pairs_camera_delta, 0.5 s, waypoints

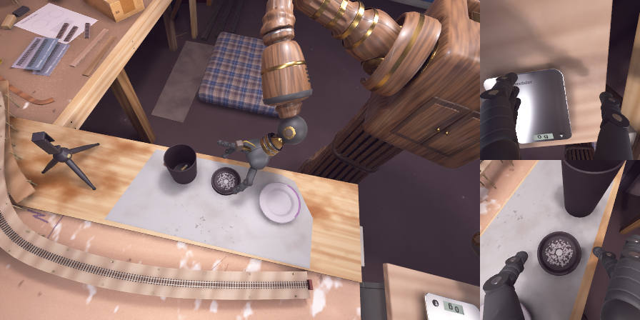R -27 37 698, -70 49 52, -29 -86 43, 107, tips 0 -63 145, 23 101 131, 0 61 146, -23 101 131. L 531 538 543, -11 47 88, -89 -43 12, 126, tips 0 76 145, 23 -74 147, 0 -74 147, -23 -74 147. Camera 696, 11 -47 -88

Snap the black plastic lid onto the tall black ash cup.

R: position x=+0 y=+6 z=+6 rotation rx=-0.2 ry=+0.5 rz=+0.1 grip=+1 thumb thumb_x=+0 thumb_y=+0 thumb_z=-1 index index_x=+0 index_y=+2 index_z=-2 middle middle_x=+0 middle_y=+0 middle_z=+1 ring ring_x=+0 ring_y=+2 ring_z=-2 | L: position x=+0 y=+1 z=+1 rotation rx=+0.1 ry=+0.0 rz=+0.0
